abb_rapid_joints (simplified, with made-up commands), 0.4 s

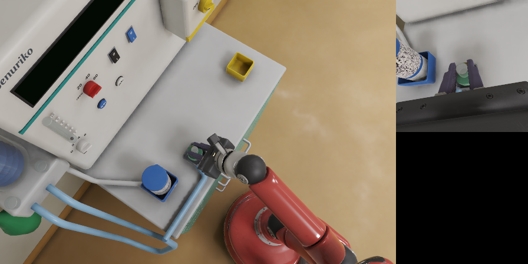R joints 25 -23 13 100 19 54 162, 458 1 953, 76 4 -64, 5 -100 0, 21. Torso joints 187. Camera 316 181 1917, 16 -23 -96, -84 -55 -1
MoveAbsJ [25.5,-22.7,13.4,100.0,19.4,54.0,162.0], v10, fine, tool0;
g_MoveTo 20.8;
Set_torso [187.4];

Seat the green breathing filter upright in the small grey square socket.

MoveAbsJ [25.3,-22.8,13.3,101.1,19.7,53.1,161.6], v20, fine, tool0;
g_MoveTo 15.0;
